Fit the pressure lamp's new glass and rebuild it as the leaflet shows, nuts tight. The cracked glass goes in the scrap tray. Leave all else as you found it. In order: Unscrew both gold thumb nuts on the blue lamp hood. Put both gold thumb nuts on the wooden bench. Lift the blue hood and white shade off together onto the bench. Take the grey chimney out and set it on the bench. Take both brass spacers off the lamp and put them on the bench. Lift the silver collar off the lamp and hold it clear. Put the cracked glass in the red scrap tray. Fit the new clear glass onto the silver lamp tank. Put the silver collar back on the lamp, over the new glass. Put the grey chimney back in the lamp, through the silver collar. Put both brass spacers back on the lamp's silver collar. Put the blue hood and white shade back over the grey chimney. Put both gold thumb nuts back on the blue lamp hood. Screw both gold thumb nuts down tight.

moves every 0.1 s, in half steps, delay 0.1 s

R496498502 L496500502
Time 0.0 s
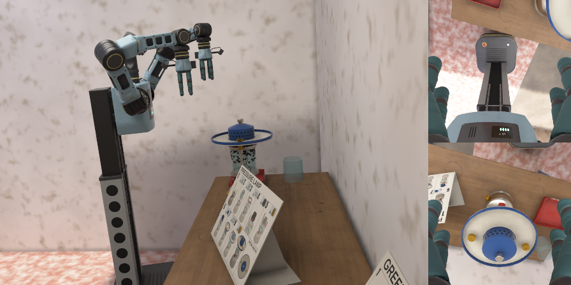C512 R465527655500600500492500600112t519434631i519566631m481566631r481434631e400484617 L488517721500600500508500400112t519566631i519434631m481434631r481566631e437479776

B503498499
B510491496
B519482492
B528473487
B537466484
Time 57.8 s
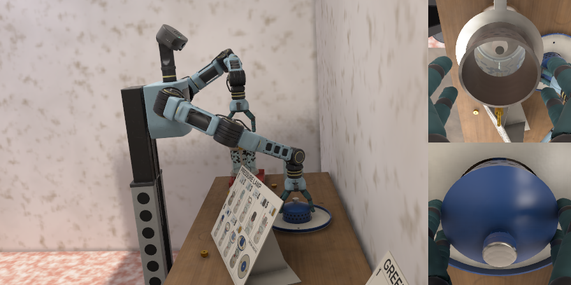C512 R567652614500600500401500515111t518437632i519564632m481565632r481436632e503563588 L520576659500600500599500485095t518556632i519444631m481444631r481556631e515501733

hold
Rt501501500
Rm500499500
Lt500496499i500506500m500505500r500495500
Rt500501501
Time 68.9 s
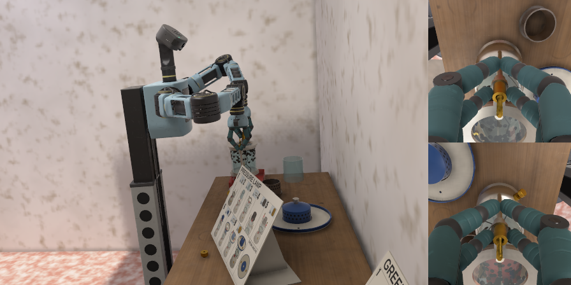C512 R516586630500600500401500515000t518494631i519507631m481515631r481486631e486535560 L524586688500600500599500485000t519507631i519494631m481486631r481515631e513506760

R499460502t500507496i500488494m500487495r500513495 L498460500
R496434501t500501500i500497499m500496499r500504499 L496434501
R496418501t500501500m500496499 L496418501
R496434501t500501500i500498499 L496434501
R499462502
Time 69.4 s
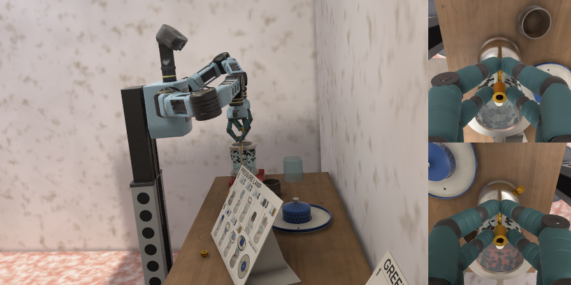C512 R516574630500600500401500515000t518494631i519507630m481515631r481486631e486531561 L524574688500600500599500485000t519507630i519494630m481486631r481514631e510502762

hold
L500496502
hold
Rt500502499i500497499
hold
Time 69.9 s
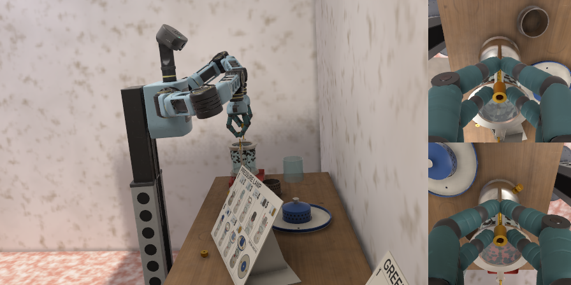C512 R516573630500600500401500515000t518494631i519507630m481515631r481486631e487530561 L525573688500600500599500485000t519507630i519494630m481486631r481514631e509502762

R491498488 L492496508
R477498450 L474488527
R461500409 L456486548
R450506382 L438498565
R448516373 L434526568
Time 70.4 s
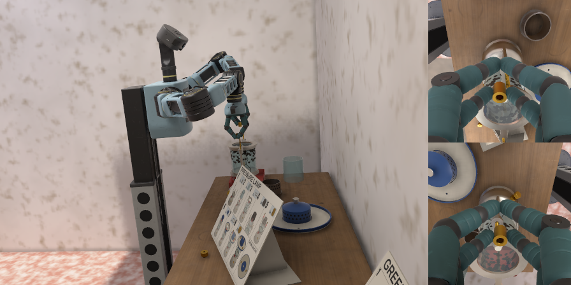C512 R510573616500600501401500515000t518494630i519507630m481515631r481486631e473532554 L518572696500600499599500485000t519507630i519494630m481486631r481514631e505502769

R461532374 L449566554e484524543
R472548377 L470600536502502501500e508530515
R475568383 L486624520e527536491
R470582388 L492634510
R456592396 L491638506
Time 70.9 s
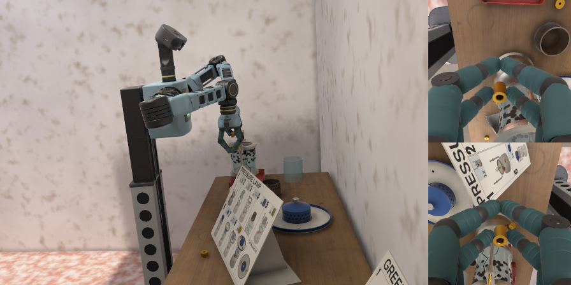C512 R505584594500600501401499515000t518494630i519507630m481515631r481486631e443534549 L513591702499600500599501485000t519507630i519494630m481486631r481514631e506509773

R446596404e387494519 L491638506
R437598411e397492525 L489640507
R438598414 L491640506e538598478
R445598412 L493640506e527620493
R453600409 L495642505
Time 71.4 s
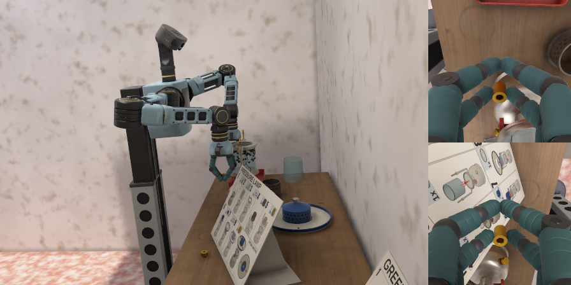C512 R494604574500600501401499515000t518494630i519507630m481515631r481486631e422532554 L511620702499600501599501484000t519507630i519494630m481486631r481514631e515525767

R456598406 L496642507e505628495
R458598403 L493640506e493628498
R458598403 L494634508e487616497
R456598404 L496622507e485598489
R458598403 L497602505e485578489
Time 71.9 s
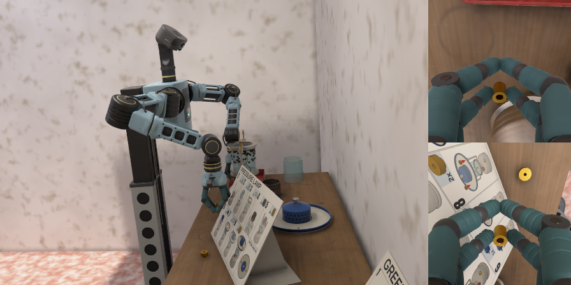C512 R486625555499600501401499515000t518494630i519507630m481515631r481486631e420531555 L511648703499600501599501484000t519507630i519494630m481486631r481514631e515550766

R458598403 L497580503e482566492
R460598403 L499556502
R461598407 L499536502
R462596413
R469590425
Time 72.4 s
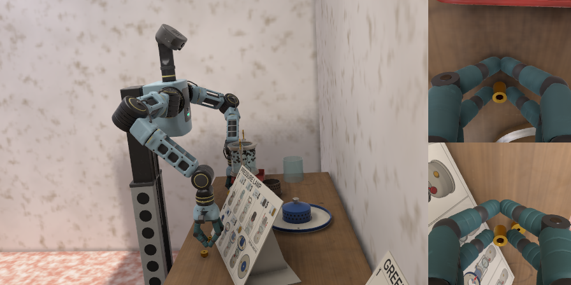C512 R477646535499600502401499515000t518494630i519507630m481515631r481486631e429535552 L510660704499600500599501484000t519507630i519494630m481486631r481514631e512559764

R479580449
R489568474
R498550490
R500534498
hold
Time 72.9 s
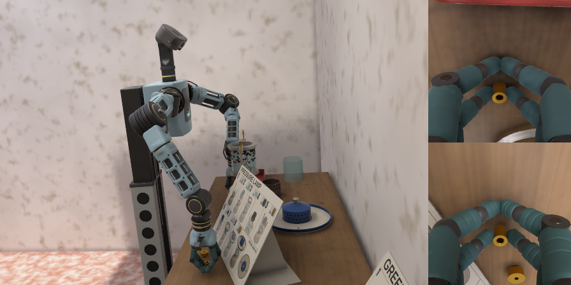C512 R475660528500600501401499515000t518494630i519507630m481515631r481486631e442539549 L511660704500600500599500484000t519507630i519494630m481486631r481514631e512559764

R498506500498500499500 Lr500495498
Rt500497500i500502500m500499499r500501499 Lt500503500i500498500m500502499r500498499
R498498500t500490501i500509501m500503500r500496500 Lt500510500i500490500m500497499r500503499
Rt500487501i500513501m500506500r500493500 L500498502t500512501i500486501m500494500r500506500
Rt500489500 Lm500494500r500506500
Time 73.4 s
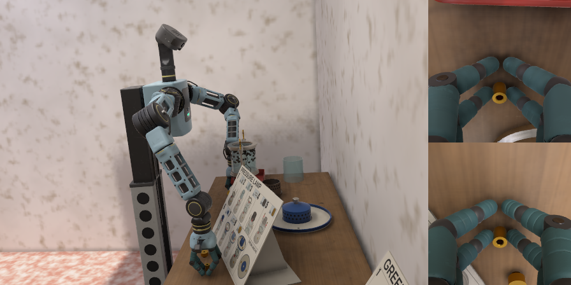C512 R475661528500600500401500515013t518485631i519514631m481517631r481483631e442539549 L511661704500600500599500484013t519516631i519487631m481483631r481517631e512559764

Rt500494500 Lt500505500r500504500
Lt500502500
R499498502
hold
R499478504 L498480500
R499452506e457478502 L498452500500502500500
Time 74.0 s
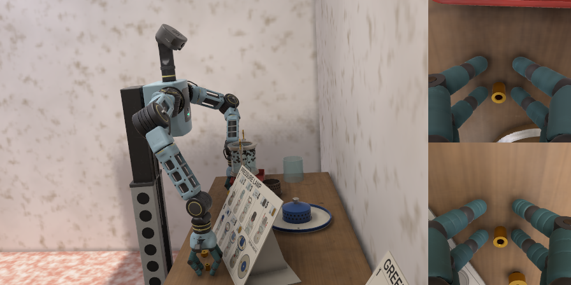C512 R475659528500600500401500515025t518479631i519520631m481521631r481479631e442539549 L511659704500600500599500484024t519521631i519480632m481479631r481521631e512559765

R507422527 L505416505501520496500
R516406556 L515390511504544491500
R526396582 L525372517505568488500
R532392597e443456518 L530364520509582485500e505396528
R534390603e453460518 L531360519509588485500e497392530
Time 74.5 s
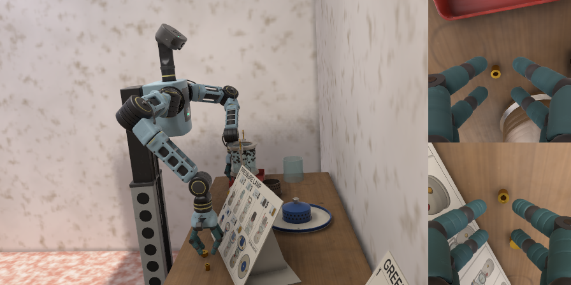C512 R479642539500600499401500515025t518479631i519520631m481521631r481479631e427531552 L514638705506600501589495455024t519521631i519480632m481479631r481521631e513544770

R534392605e461468516 L531358519511590485500e483392533
R536392606 L531358519509592485500e470396538
R535392607 L532358521511592485500
R533392609 L532358521508592484500
R535392607 L534358520508590484500
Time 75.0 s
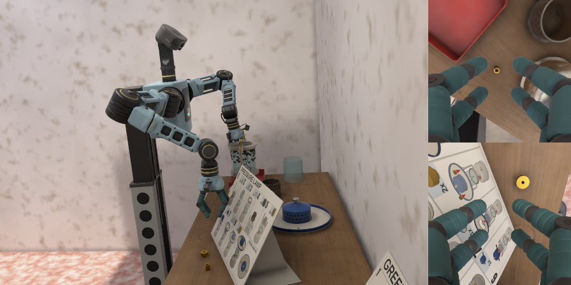C512 R486620561500600499401501515025t518479631i519520631m481521631r481479631e420526555 L522609709518598499543492410024t519521631i519480632m481479631r481521631e507523779

R540392603 L536358520508590484500
R549392597 L538358520511590485500t500502500i500497500m500498500r500502500
R558392593 L536358520511592485500t500514500i500486500m500486500r500514500
R566392591 L532360523508592484500t500526500i500474500m500475500r500525500e428480542
R565392595 L545380530506592484500t500534500i500466499m500466500r500534500
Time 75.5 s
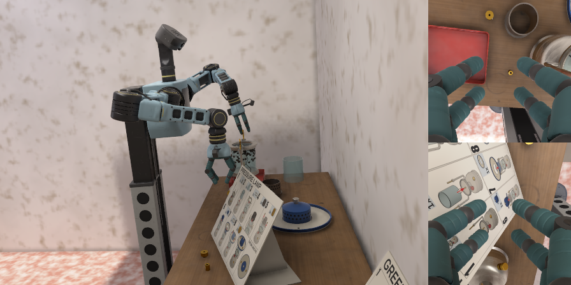C512 R497597580501600499401501515025t518479631i519520631m481521631r481479631e427528552 L529580713526596491479496402050t519534632i519468632m481468632r481532631e492515790

R558392603t500498500i500503500m500502500r500498500 L561408540502590485500t500530500i500466499m500466499r500534500
R547398616t500493500i500508500m500507500r500493500 L559442537499570488500t500520499
R537406627t500493500m500507500 L539472525498542492500
R523424636 Lr500504499
R512442641e665506525 Le500502500
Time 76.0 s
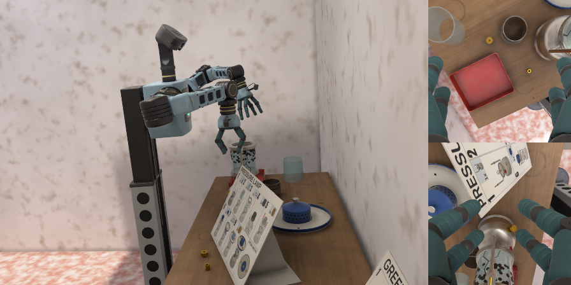C512 R507577603501600499401501516039t518472631i519528631m481527631r481473631e454534549 L539567718526594479439500421112t519566631i519434631m481434631r481566631e485518795

R509462644 L498498500
R514478647
R524490649
R535498650
R541500651
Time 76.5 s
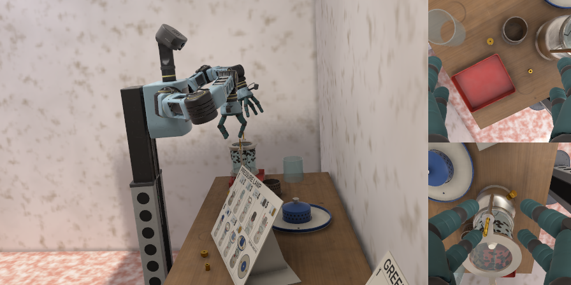C512 R512572633500600499401500515040t518472631i519528631m481528631r481472631e489534563 L539567718527594479439500421112t519566631i519434631m481434631r481566631e485518795

R543500650
R539510633e594496613
R530524606e566502591
R517526568e535504557
R507518535
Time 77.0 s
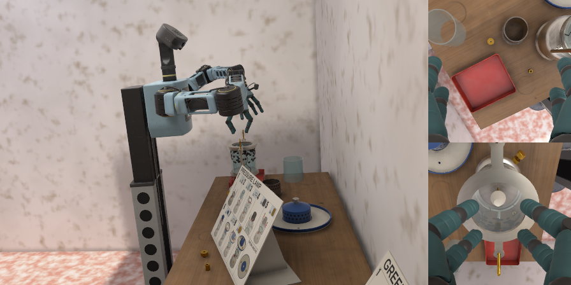C512 R520575658500600499401500515040t518472631i519528631m481528631r481472631e508534584 L539568719527594479439500421112t519566631i519434631m481434631r481566631e484518795

hold
R499502502
L498498499
hold
hold
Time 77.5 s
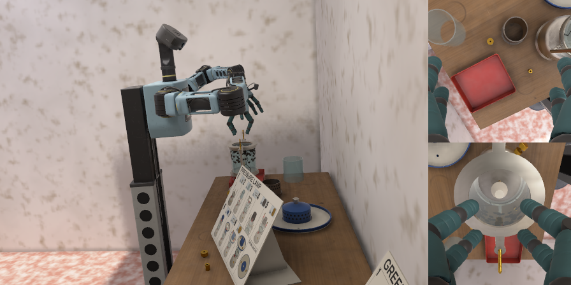C512 R520576660500600500401500515040t518472631i519528631m481528631r481472631e509534585 L539567719527594479439500421112t519566631i519434631m481434631r481566631e484518795

hold
R497500497 L497498497
hold
hold
hold
hold
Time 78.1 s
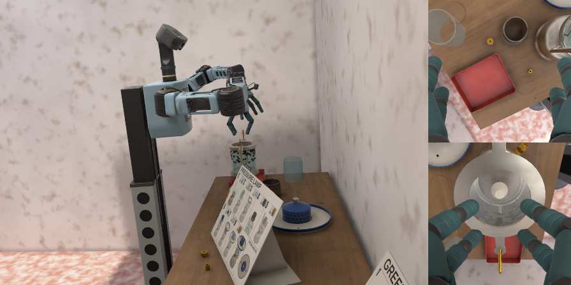C512 R520576659500600500401500515040t518472631i519528631m481528631r481472631e508534585 L539567718527594479439500421112t519566631i519434631m481434631r481566631e484518795

R498522499
R498544499
R498562499
R497564497
R498558499
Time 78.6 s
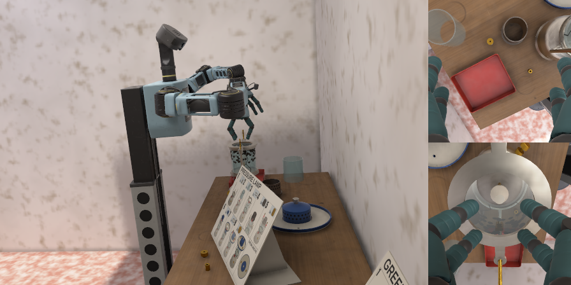C512 R520585659500600500401500515040t518472631i519528631m481528631r481472631e508538585 L539567718527594479439500421112t519566631i519434631m481434631r481566631e484518795

R498546499t500494500i500505500m500506500r500494500
R498530499t500491500i500509500m500509500r500491500
R498514499502500500500
Rm500506500r500494500
Rt500494500i500506500m500508500r500493500
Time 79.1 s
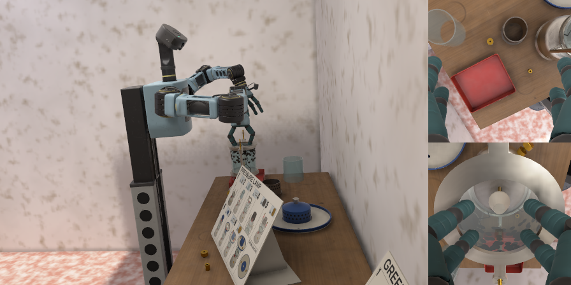C512 R520590659500600500401500515048t518467631i519531631m481531631r481468631e508541584 L539567718527594479439500421112t519566631i519434631m481434631r481566631e485518795

Rt500494500i500508500m500509501r500492501
Rt500493500i500509500m500511501r500491501
Rt500492500i500510500m500512500r500490500
Ri500511500m500513500r500489500
R500492498t501491500i500512500m500514500r500488500
R498480499t501490500i500513500m500516500r500487500
R498468499t501489500i500514500m500517500r500486500
R498462499t501489500i500515500m500517500r500486500
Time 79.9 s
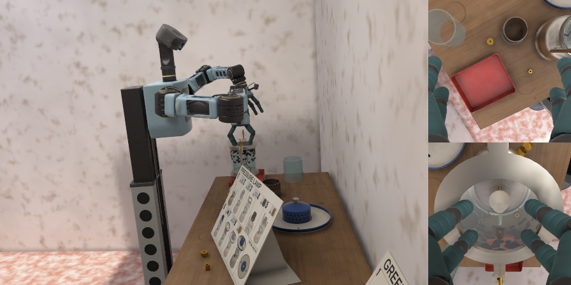C512 R520588659500600501401500515050t518466631i519532631m481532630r481467631e508540584 L539567718527594479439500421112t519566631i519434631m481434631r481566631e485518795

R498460499t501488500m500518500r500485500
R498462499i500516500m500519500r500484500
R498462499t501487500i500517499m500521500r500483500
R498460499t501486500i500518499r500482500
R498444499i500519499m500523499
